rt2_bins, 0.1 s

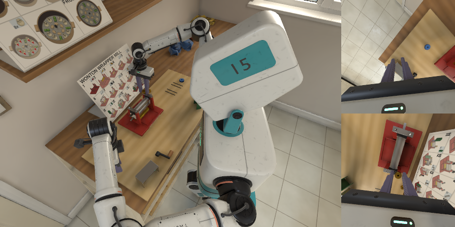R 463 -381 1011, 0 0 -100, 96 -29 0, 31. L 461 99 1049, 0 0 -100, 40 -92 0, 22. Base. Camera 214 401 1773, 8 -64 -77, -99 -12 0

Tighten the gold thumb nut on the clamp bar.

0 128 128 128 129 127 171 194 128 128 128 128 128 128 211 128 128 128
